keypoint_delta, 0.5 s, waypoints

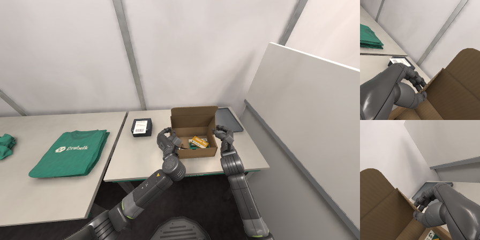R 187 470 438, -49 31 82, 84 -8 53, 4, tips 16 38 124, 25 59 127, 7 57 128, -11 43 56, -22 42 51. L -44 470 423, 36 31 88, 91 7 -40, 5, tips 16 -38 124, 25 -59 127, 7 -56 126, -10 -43 56, -22 -42 51. Base. Camera 645, 0 68 74, 100 0 0

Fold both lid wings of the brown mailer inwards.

R508547480499483504490482500t501513496i497485495m499486493r500500500l501500500 L495546478503485504512484501t500489496i497515495m498512494r500500500l500500500 B500500500
